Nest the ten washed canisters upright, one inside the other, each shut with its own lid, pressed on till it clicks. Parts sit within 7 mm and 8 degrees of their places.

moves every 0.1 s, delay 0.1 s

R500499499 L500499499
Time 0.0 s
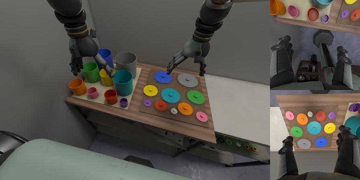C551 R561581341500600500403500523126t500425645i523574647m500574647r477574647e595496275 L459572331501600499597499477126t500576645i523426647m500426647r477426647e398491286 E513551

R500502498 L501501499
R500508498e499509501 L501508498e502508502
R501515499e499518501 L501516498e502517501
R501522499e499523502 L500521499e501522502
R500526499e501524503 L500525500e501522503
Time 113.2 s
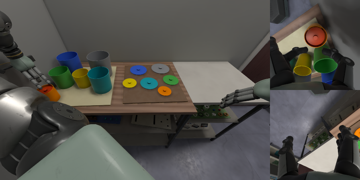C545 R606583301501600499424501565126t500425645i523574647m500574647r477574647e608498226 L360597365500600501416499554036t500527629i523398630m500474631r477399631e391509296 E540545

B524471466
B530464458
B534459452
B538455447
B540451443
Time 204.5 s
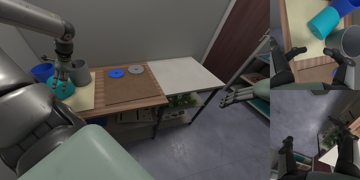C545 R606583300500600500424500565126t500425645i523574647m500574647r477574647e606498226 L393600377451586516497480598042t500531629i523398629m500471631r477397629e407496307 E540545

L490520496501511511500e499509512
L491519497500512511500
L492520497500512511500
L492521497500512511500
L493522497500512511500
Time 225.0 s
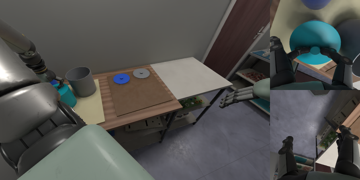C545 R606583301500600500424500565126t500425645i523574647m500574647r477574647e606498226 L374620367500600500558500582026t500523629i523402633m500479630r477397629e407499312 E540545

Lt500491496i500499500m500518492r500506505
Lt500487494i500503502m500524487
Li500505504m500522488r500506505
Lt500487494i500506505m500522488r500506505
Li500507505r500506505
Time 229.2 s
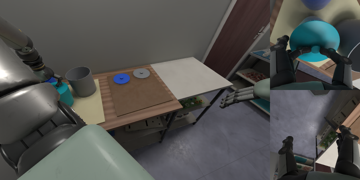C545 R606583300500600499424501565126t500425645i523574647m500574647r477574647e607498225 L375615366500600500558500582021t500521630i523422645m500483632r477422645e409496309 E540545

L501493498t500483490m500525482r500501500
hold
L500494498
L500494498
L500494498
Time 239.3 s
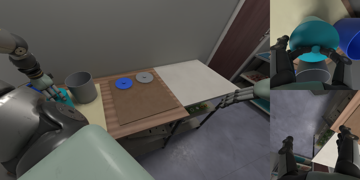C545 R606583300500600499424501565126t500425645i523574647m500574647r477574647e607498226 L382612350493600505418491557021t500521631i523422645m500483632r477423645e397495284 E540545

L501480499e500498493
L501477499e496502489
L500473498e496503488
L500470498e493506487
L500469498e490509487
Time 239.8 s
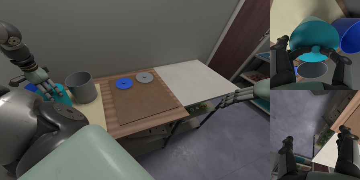C545 R606583300500600499424501565126t500425645i523574647m500574647r477574647e607498226 L382601350493600505418491557021t500521631i523422645m500483632r477423645e397494279 E540545

L500468498e491509490
L500468499e494507494
L500468499e496504497
L500470499e498502499
L499472500e501499502
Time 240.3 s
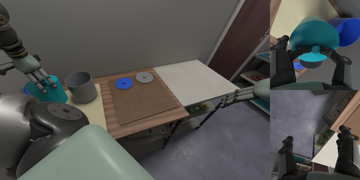C545 R606583301500600499424501565126t500425645i523574647m500574647r477574647e607498226 L381586350493600505418491557021t500521631i523422645m500483632r477423645e393499272 E540545

L498475500e503497504
L496478501
L494481503
L493485504
L492488504
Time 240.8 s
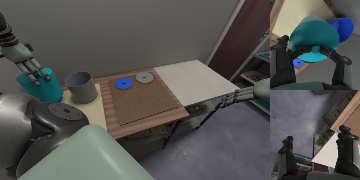C545 R606583301500600499424501565126t500425645i523574647m500574647r477574647e607498226 L379575352493600505418491557021t500521631i523422645m500483632r477423645e394497273 E540545

L490491505
L488493505
L489495506
L490496506
L490496505
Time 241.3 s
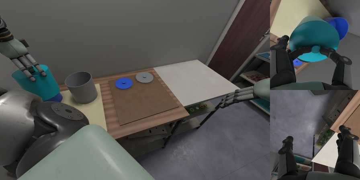C545 R606583300500600500424501565126t500425645i523574647m500574647r477574647e607498226 L373573356493600505418492557021t500521631i523422645m500483632r477423645e396496278 E540545

L491495505
L492495504
L493495503
L495496501
L497496500
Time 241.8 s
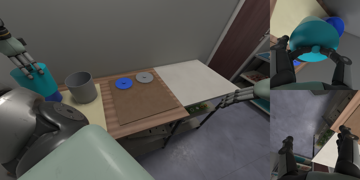C545 R606583300500600499424501565126t500425645i523574647m500574647r477574647e607498226 L368573360493600505418491557021t500521631i523422645m500483632r477423645e396496283 E540545

L498496499
L499495499
hold
L500496498
hold
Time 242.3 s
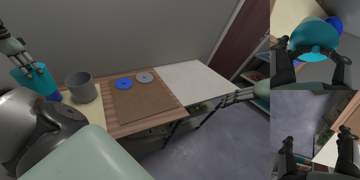C545 R606583300500600499424501565126t500425645i523574647m500574647r477574647e607498226 L367573360493600505418491557021t500521631i523422645m500483632r477423645e397496284 E540545

hold
L501496498
hold
hold
hold
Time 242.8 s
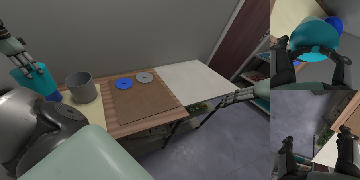C545 R606583300500600499424501565126t500425645i523574647m500574647r477574647e607498226 L367573360493600505418491557021t500521631i523422645m500483632r477423645e397496284 E540545

hold
hold
hold
hold
hold
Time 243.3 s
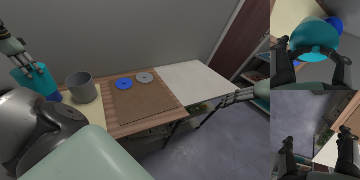C545 R606583300500600499424501565126t500425645i523574647m500574647r477574647e607498226 L367573360493600505418491557021t500521631i523422645m500483632r477423645e397496284 E540545

L500496498
L498496499
L497496500
L495497502
L492497504
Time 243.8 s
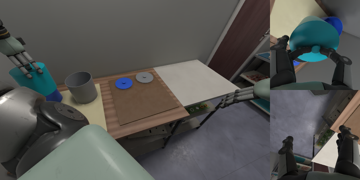C545 R606583300500600499424501565126t500425645i523574647m500574647r477574647e607498226 L366573361493600505418491557021t500521631i523422645m500483632r477423645e397496285 E540545

L489497506
L487496507
L485497508
L484497509
L484497510e509501523
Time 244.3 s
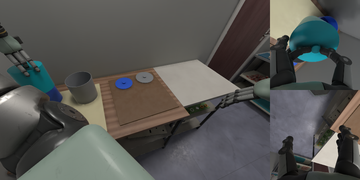C545 R606583300500600499424501565126t500425645i523574647m500574647r477574647e607498226 L359574366493600505418492557021t500521631i523422645m500483632r477423645e398498292 E540545

L483496510e509502524
L483496509t500483489m500524483e507507524
L484497509e506510524
L484497509e506511524
L485497508
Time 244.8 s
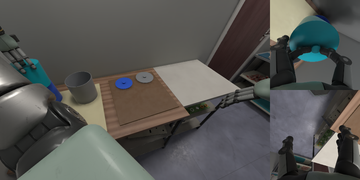C545 R606583300500600499424501565126t500425645i523574647m500574647r477574647e607498225 L349574373493600505418492557021t500521631i523422645m500483632r477423645e401501305 E540545

L488498506
L491499505
L493499503
L495500501
L497500500
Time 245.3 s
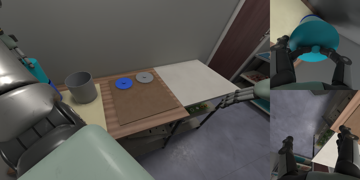C545 R606583300500600499424501565126t500425645i523574647m500574647r477574647e607498225 L343576377493600505418492557021t500521631i523422645m500483632r477423645e403506314 E540545

L499502499
L500502498
L501502498
L502503498
L502504498
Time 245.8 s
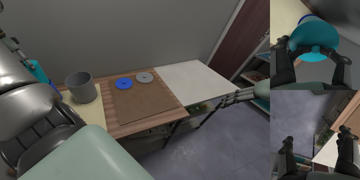C545 R606583300500600499424501565126t500425645i523574647m500574647r477574647e607498225 L343579377493600505418491557021t500521631i523422645m500483632r477423645e402508315 E540545

L501504498
L500502498
L501501497
L501500497
L501499497
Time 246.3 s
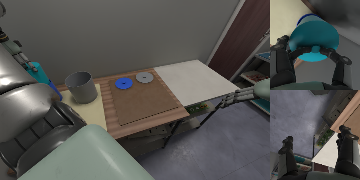C545 R606583300500600499424501565126t500425645i523574647m500574647r477574647e607498225 L343583377493600505418491557021t500521631i523422645m500483632r477423645e400509314 E540545

L501498497
hold
hold
L501496498
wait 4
L501496497
hold
L501495497
hold
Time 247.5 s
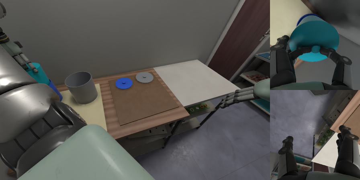C545 R606583300500600499424501565126t500425645i523574647m500574647r477574647e607498225 L343583377493600505418491557021t500521631i523422645m500483632r477423645e400510313 E540545

hold
hold
L501498497
L501501497
L501505496
L501509495
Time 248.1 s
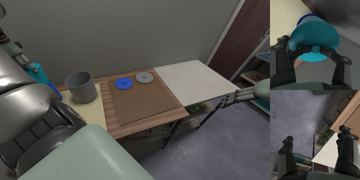C545 R606583300500600499424501565126t500425645i523574647m500574647r477574647e607498225 L343584377493600505418491557021t500521631i523422645m500483632r477423645e399510313 E540545

L501513494
L502517494501500501500
L502521494
L501522494
L502523495
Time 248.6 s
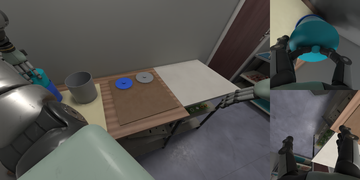C545 R606583300500600499424501565126t500425645i523574647m500574647r477574647e607498225 L343595375492600506418490557021t500521631i523422645m500483632r477423645e394513308 E540545

L502523495
L502519495
L501516495
L501514496
L501512497
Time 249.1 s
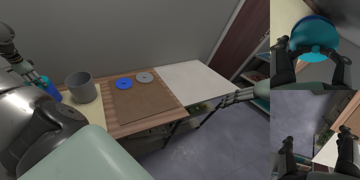C545 R606583300500600499424501565126t500425645i523574647m500574647r477574647e607498225 L343609374492600506418490557021t500521631i523422645m500483632r477423645e389519306 E540545

L501510497
L501509497
L501508497
L500508498t500487492m500519489
L500504498t500495498i500501500m500507497
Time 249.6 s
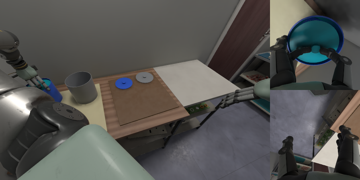C545 R606583300500600499424501565126t500425645i523574647m500574647r477574647e607498225 L343616373492600506418490557021t500521631i523421644m500483632r477422645e388522306 E540545

L500502498t500501500i500501500m500500501
L500502498500500501500m500499500
Lt500501500m500499500
Lt500502500i500501501m500499499
Lt500504500i500500501m500496499r500499500
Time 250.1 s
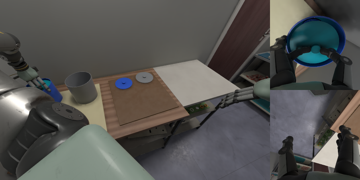C545 R606583301500600500424500565126t500425645i523574647m500574647r477574647e607498226 L343618374492599506418489557023t500522630i523421644m500482632r477421644e387523306 E540545

Lt500507500i500495498m500492499r500492496
Lt500509500i500491495m500492499r500482490
Lt500505499i500480486m500495499r500483489
Lt500500499m500497500r500486490
Lr500492494
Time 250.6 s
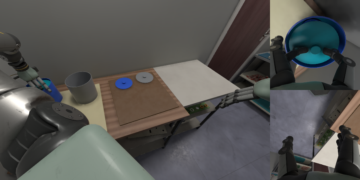C545 R606583300500600499424501565126t500425645i523574647m500574647r477574647e607498226 L343618373492599506418490557037t500530630i523406636m500475630r477405635e387523306 E540545

Lr500495496
Lr500497498
L500499499i500499499
L500498499t500501500m500496501
L500495499499500499500t500503500m500494501
L500491498499500497500m500495500r500499499
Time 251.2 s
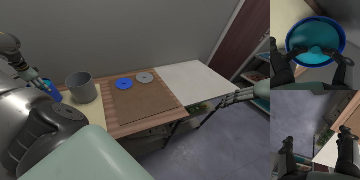C545 R606583300500600500424500565126t500425645i523574647m500574647r477574647e607498226 L343618374492599506418490557037t500528629i523398629m500474631r477398630e387523306 E540545

L500485499499500497500m500499500
L500479499498500497500
L500477498498500497500
L500478499498500497500m500501500r500498498
L500483498498500497500
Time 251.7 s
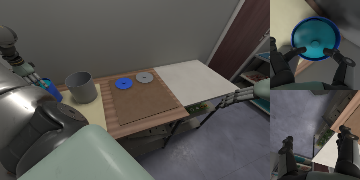C545 R606583300500600500424501565126t500425645i523574647m500574647r477574647e607498226 L343610373497600503418496557043t500530629i523398629m500470631r477399631e390520310 E540545

L500490499498500498500
L500495499
L500498498500500499500
hold
hold
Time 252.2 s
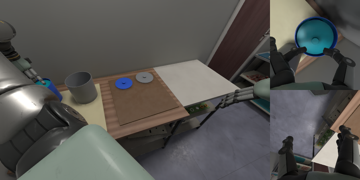C545 R606583300500600499424501565126t500425645i523574647m500574647r477574647e607498226 L343605373500600500418500557043t500531629i523398629m500471631r477399631e393520314 E540545

hold
hold
L500499499
L500500499
hold
hold
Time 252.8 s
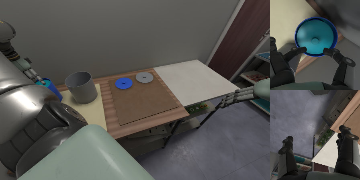C545 R606583300500600500424500565126t500425645i523574647m500574647r477574647e607498226 L343605374501600500418500557043t500531629i523398629m500471631r477399631e393520314 E540545

hold
B503498500
B513493500
L502498499 B526486500
B538479500
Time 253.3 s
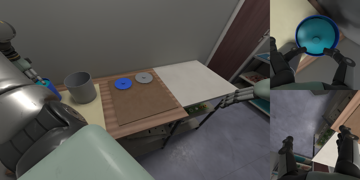C545 R607583301501600500424501565126t500425645i523574647m500574647r477574647e608498226 L344606374501600501418501557043t500531629i523398629m500471631r477399631e394520315 E540545

B546474499
B549472499
B547473499
B543476499
B534481500
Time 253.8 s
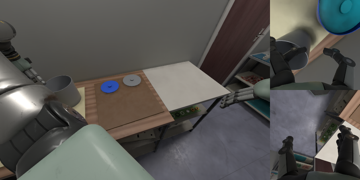C545 R606584300500600499424500565126t500425645i523574647m500574647r477574647e603498225 L342605374500600500418500557043t500531629i523398629m500471631r477399631e389520313 E540545

B523487500
B510495500
hold
hold
hold
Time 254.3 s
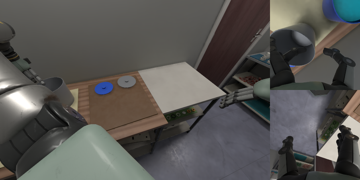C545 R605583300500600500424500565126t500425645i523574647m500574647r477574647e606497225 L342605373501600500418500557043t500531629i523398629m500471631r477399631e393520314 E540545

hold
hold
hold
hold
hold
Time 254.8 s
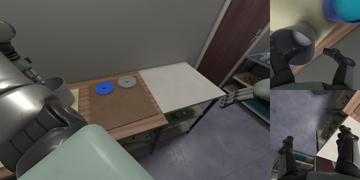C545 R606584300500600499424500565126t500425645i523574647m500574647r477574647e606498226 L343605374500600500418500557043t500531629i523398629m500471631r477399631e393520314 E540545

hold
L505497500
L511495502
L520493505
L528491509500499500500
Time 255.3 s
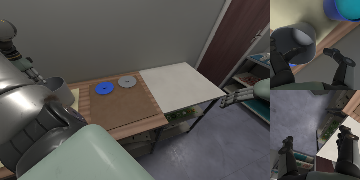C545 R606583300500600499424501565126t500425645i523574647m500574647r477574647e607498226 L347604375501600500418500557043t500531629i523398629m500471631r477399631e394518313 E540545

L537491512500498500500
L545492515
L549495517500499500500
L551500517500498500500
L551505517
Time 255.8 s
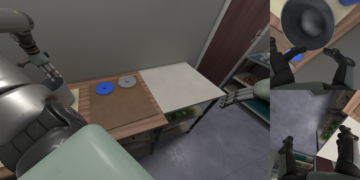C545 R606583300500600499424501565126t500425645i523574647m500574647r477574647e607498226 L371601384500600500416500554043t500531629i523398629m500471631r477399631e396513313 E540545

L550509518501499499500
L549514517
L548518516500498500500
L547523516
L544525515
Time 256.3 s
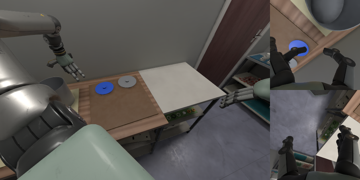C545 R606583300500600500424501565126t500425645i523574647m500574647r477574647e607498226 L398611394500600500415500552043t500531629i523398629m500471631r477399631e399519321 E540545

L542528514501499499500
L542531514
L539532513501499500500
L536532512
L535533512501499500500
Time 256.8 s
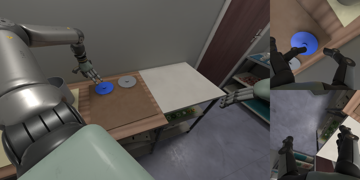C545 R606583300500600500424501565126t500425645i523574647m500574647r477574647e607498226 L419626402500600500414500550043t500531629i523398629m500471631r477399631e404528331 E540545

L534534512501498499500
L529531509
L523526506
L516516504
L510509502
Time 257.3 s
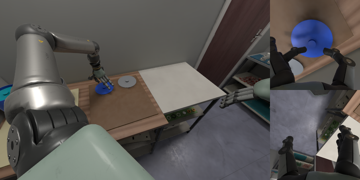C545 R606583300500600499424501565126t500425645i523574647m500574647r477574647e606498225 L434644407500600500413500549043t500531629i523398629m500471631r477399631e415534341 E540545

L505503500
L501500499500500500500
hold
hold
hold
hold
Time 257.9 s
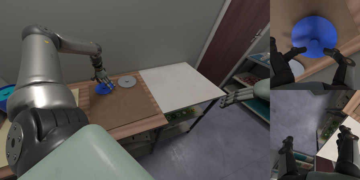C545 R606583300500600500424500565126t500425645i523574647m500574647r477574647e606498225 L436646408500600500413500549043t500531629i523398629m500471631r477399631e418535343 E540545

hold
L499498498
hold
L500498498
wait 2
L501502498
L501506497
L502510497
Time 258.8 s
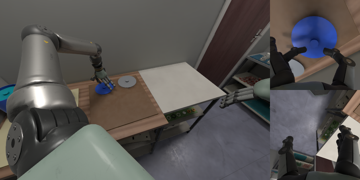C545 R606583300500600500424500565126t500425645i523574647m500574647r477574647e606498225 L436646408500600500413500549043t500531629i523398629m500471631r477399631e418535343 E540545

L502514496t500497500m500502500r500498498
L501514497t500494500m500505500
L500512498m500505500
L500508498m500505500r500498498
L500504498t500497500m500505500
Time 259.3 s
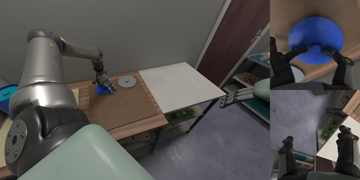C545 R606583300500600500424501565126t500425645i523574647m500574647r477574647e606498225 L437653407500600500413500549035t500527629i523398629m500474631r477400631e420538345 E540545

Lt500501500m500505500
Lt500503500m500505500
Lm500505500
L499501499m500505500
hold
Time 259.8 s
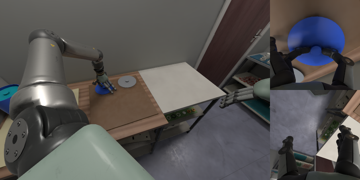C545 R605583300500600500424500565126t500425645i523574647m500574647r477574647e606498226 L437654407500600500413500549029t500528628i523398629m500481630r477400632e420539345 E540545

Lm500504501
Lm500504501
Lt500492499i500500501m500507497r500499499
Lt500486495i500502502m500515491r500501501
Lt500482492i500506505m500520486r500505504
Lt500484493i500506505m500521487r500506505
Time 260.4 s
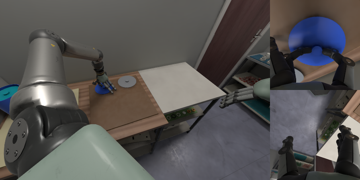C545 R605583300500600500424500565126t500425645i523574647m500574647r477574647e606498226 L437654408500600500413500549025t500527628i523398629m500484630r477401632e420539345 E540545

Lt500483493i500506505m500522486r500507505
Li500506505r500506504
Li500507505r500505503
Li500507504r500506504
L499500498i500507504r500506504
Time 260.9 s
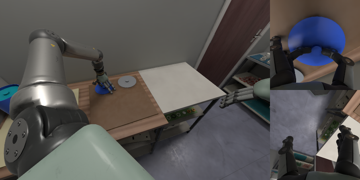C545 R605583300500600500424500565126t500425645i523574647m500574647r477574647e606498226 L437654408501600500413500549024t500525628i523407637m500484630r477410639e420539345 E540545

L499495498i500507504r500506504
L499488498i500507504r500503502
L500477498i500507504m500523485
L500467498i500506503
L500457498
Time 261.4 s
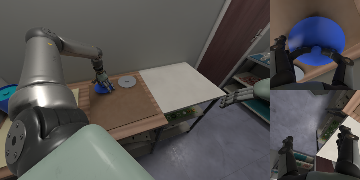C545 R606583300500600499424501565126t500425645i523574647m500574647r477574647e606498225 L437650407500600500413500549024t500525628i523417643m500484631r477415642e418537344 E540545

L500450498
L500446498
L500446498
L500446498
L500449498
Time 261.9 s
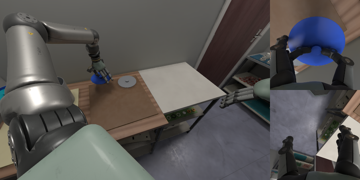C545 R606583300500600500424500565126t500425645i523574647m500574647r477574647e606498225 L437624407501600501413500549024t500525628i523421645m500484631r477414642e415525338 E540545

L500456498e512475495
L500465498e514476496
L500476498
L500485499
L499493499
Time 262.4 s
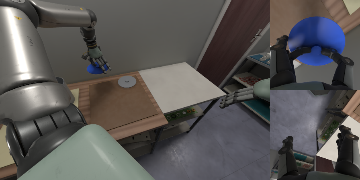C545 R606584300500600500424500565126t500425645i523574647m500574647r477574647e606498226 L437603407500600500413500549024t500525628i523421645m500484631r477414642e418514334 E540545

hold
hold
hold
L501498498
hold
hold
